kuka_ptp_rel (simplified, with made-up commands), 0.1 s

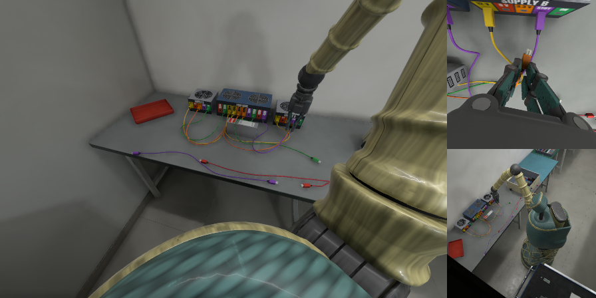R joints 164 20 -36 119 -11 -37 25, 491 -590 83, -1 0 -100, -84 -55 1, 12. Torso joints 478. Base. Head -27 46. Camera 122 -36 527, 62 -31 -72, -45 -89 0

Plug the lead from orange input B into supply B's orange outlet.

PTP_REL {A1 -0.39, A2 1.72, A3 0.91, A4 -1.32, A5 -2.38, A6 -0.24, A7 -1.66}
GRIP(0.0)
